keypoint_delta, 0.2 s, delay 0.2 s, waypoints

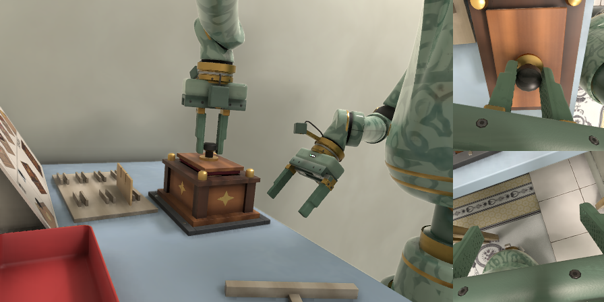R 152 221 697, -58 77 -27, -41 1 91, 110. L -22 110 630, 0 100 1, 97 0 25, 26. Base. Camera 231, 2 18 98, 100 -9 0

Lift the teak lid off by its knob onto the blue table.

R501501501499500500498499499 L450470461494500497506500499 B500499500
